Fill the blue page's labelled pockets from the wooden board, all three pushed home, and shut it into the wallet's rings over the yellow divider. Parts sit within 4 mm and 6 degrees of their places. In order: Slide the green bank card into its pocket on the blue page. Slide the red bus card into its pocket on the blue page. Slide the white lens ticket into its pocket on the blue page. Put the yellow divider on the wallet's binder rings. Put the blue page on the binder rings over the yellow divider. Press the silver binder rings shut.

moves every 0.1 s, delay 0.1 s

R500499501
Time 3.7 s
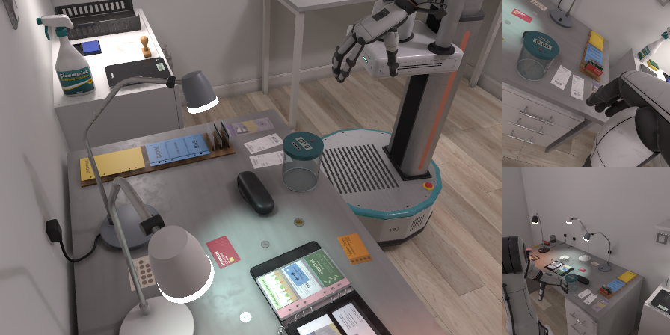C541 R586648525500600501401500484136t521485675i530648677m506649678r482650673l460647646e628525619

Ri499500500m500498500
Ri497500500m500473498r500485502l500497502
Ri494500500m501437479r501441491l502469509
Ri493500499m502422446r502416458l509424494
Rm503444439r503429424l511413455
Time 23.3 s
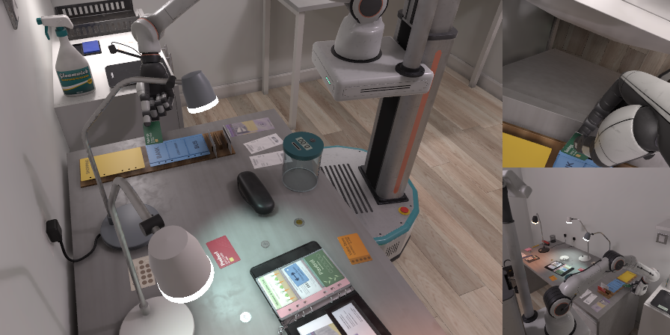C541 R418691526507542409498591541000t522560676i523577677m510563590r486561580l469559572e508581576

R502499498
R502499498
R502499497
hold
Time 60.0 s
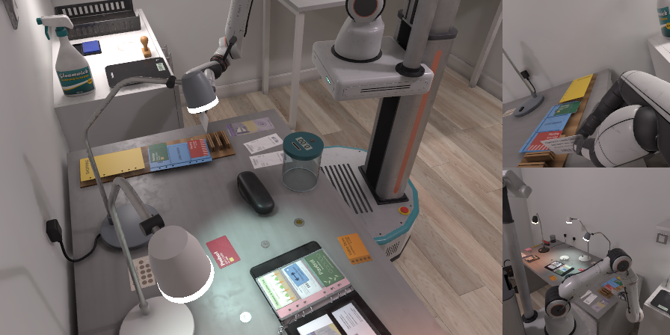C541 R460688540509547412403483481000t521556676i524573678m509564589r486561579l469559573e515570598

R504502501496500510500
R502501500
R501501500498500501500
R501499500
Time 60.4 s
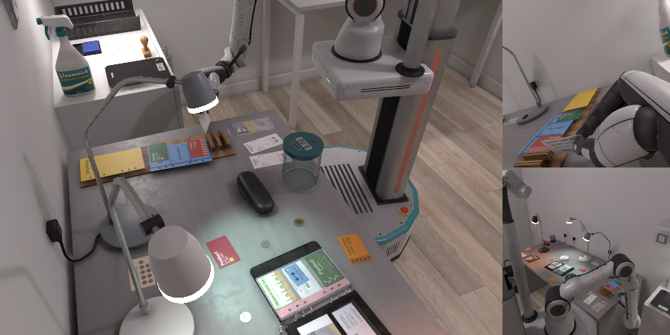C541 R460689541503543410406471483000t521556676i524573678m509564589r486561579l469559573e513575600

hold
hold
hold
R501501497500499498500t502508498i501493498
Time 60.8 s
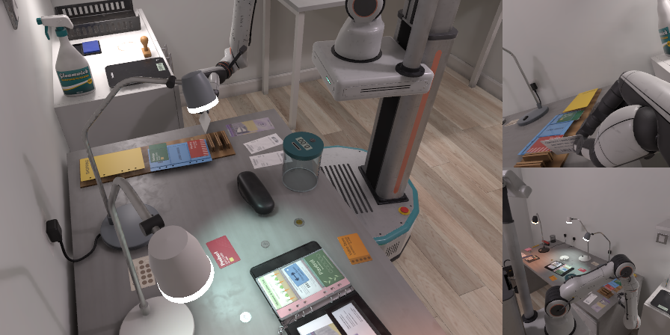C541 R460689541503543410406471483000t521556676i524573678m509564589r486561579l469559573e513575600

R501502495501499497500t502506498i501494498
R501502494t501505498i500495498m500500502r499500501l501499501
R502499496t501504499i500496499m500500503r500499502l501499502
R503496497i500497499m500499504r500499503l501499503
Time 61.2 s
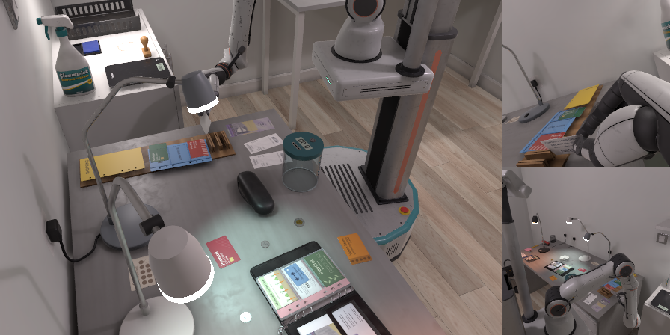C541 R461690539505543410405474482000t522556676i524573678m509563590r486561581l469559573e513575598

R504493498500500500500t501504499m500499504r500499504l501499503
R505491497m500499504r500499504l501499503
R506490496t501503499i500497499m500500504
R507489495m500500503r500499502l501499502
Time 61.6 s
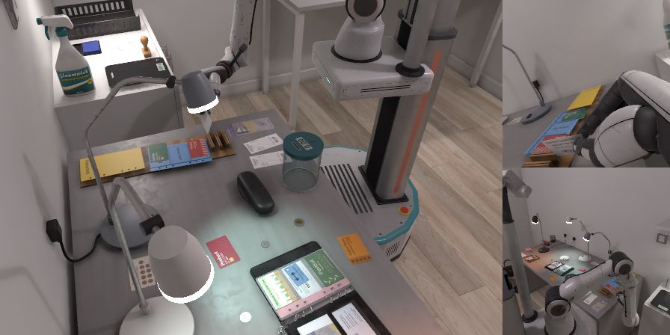C541 R462686537505544410405474482000t522556677i523574678m509562596r486559585l470557577e514571597

R507488495m500500502r500499502
R505487500m500500502l500500502
R503485505l500500501
R501485508r500500501
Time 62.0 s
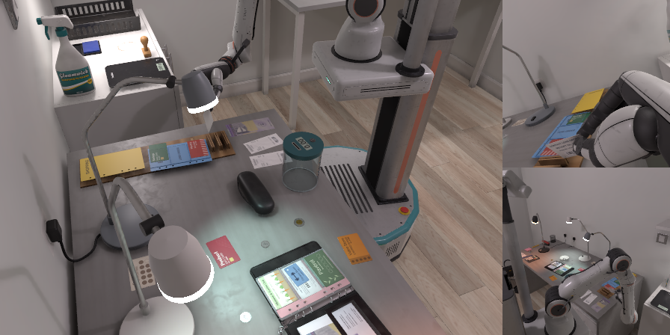C541 R464681537505544410405474482000t522556677i523574679m509562598r486558587l469557579e517566597

R500486508
R500491505
R501496502m500500501l501500501
hold
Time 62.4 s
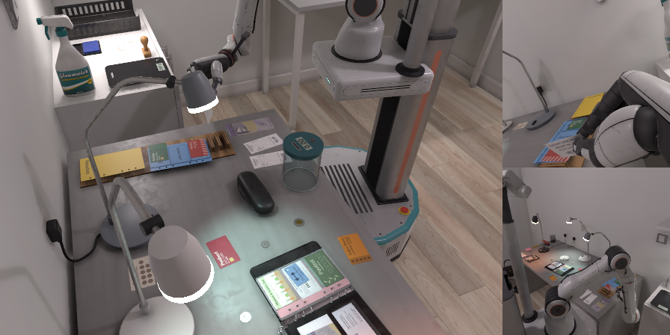C541 R464677539505544410405474482000t522556677i523574679m509562599r486558588l470557580e520563598

hold
R496499497501498492500t501504499i501496499
R491500493502496484500t501508497i501492497m500500498r500500498l500500498
R486501489503495478500t501509497i502491497m500500496r499501496l500501497
R484501488505496474500t501510497m500500496l501501497
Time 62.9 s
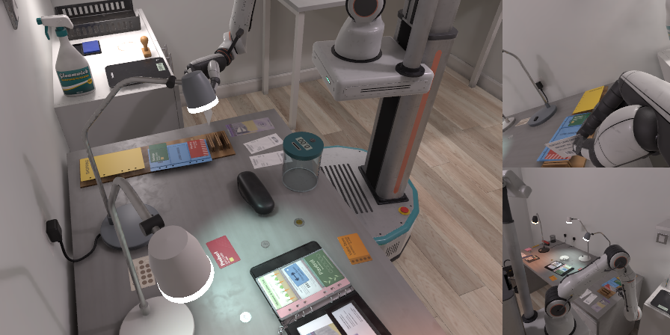C541 R462678537516543411403489478000t522556676i524573678m509562598r486558587l470557579e520562595

R483501489507497473500m500500496r500501496l501501497
R483501490508499474500i501491497m500500496r500501496l500501497
R483501490509501474500m500500496l500501497
R483501490510502474500t501508498m500501496r499501497l500501497
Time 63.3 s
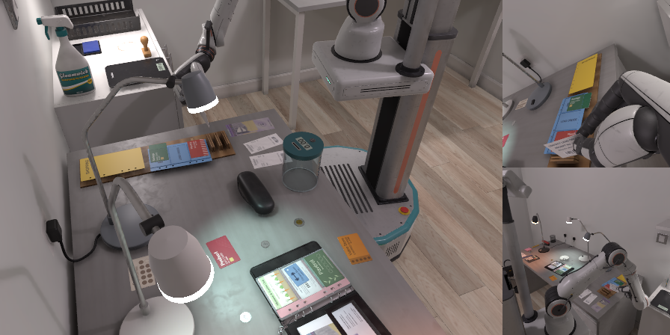C541 R456679533537539416408530474000t522557676i524574678m509563593r486560582l469558575e520561589

R483503491511503475500
R484504491512504475500
R484504492514504475500
R483504493515506475500
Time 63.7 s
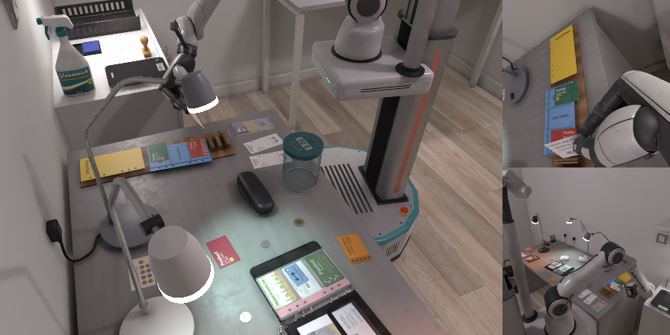C541 R449680529548535420427567486000t522557677i524574678m509564590r485560580l469559573e517565584

R483506494517507474500
R483507496518509474500
R484508498519510475500
R485508499520511476500
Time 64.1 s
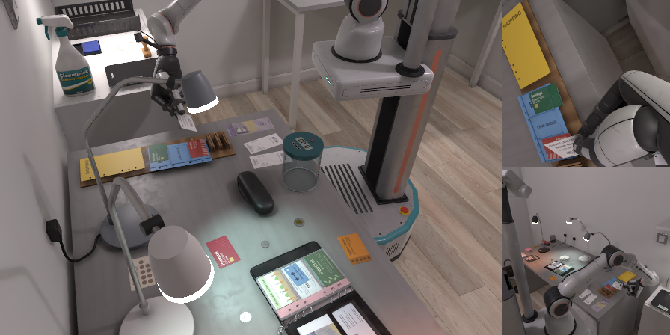C541 R441683527552535423458590512000t522557677i524574678m509564590r485560580l469559573e511575578

R486509499521512478500
R489507499519512482500
R492506500515510486500
R496503500508506492500
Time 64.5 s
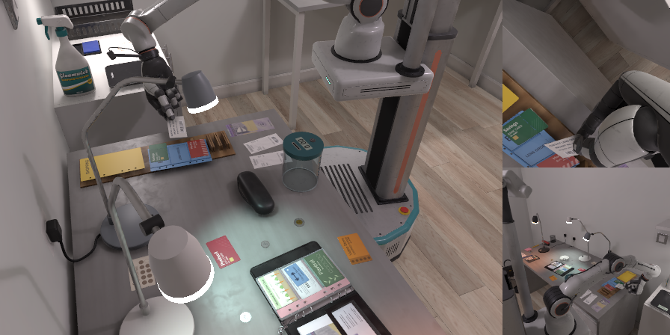C541 R435687527550543425491589544000t522557677i524574678m509564590r485560580l469559573e506590572

R499502500503502496500
hold
R502499500499500500500
hold
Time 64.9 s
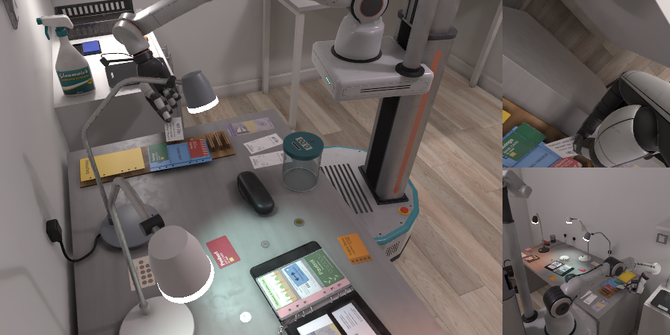C541 R434688527550544425497587549000t522557677i524574678m509564590r485560580l469559573e505594571

hold
R501500500
R501503497500499500500
R502506494
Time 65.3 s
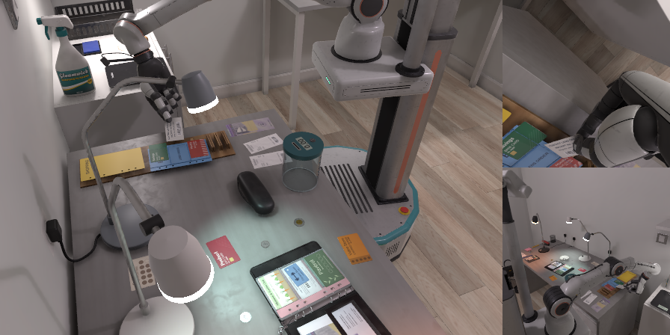C541 R434689527549544425497587549000t522557677i524574678m509564590r485560580l469559573e505594571

R502508495500499500500
R501507499
hold
R501500501
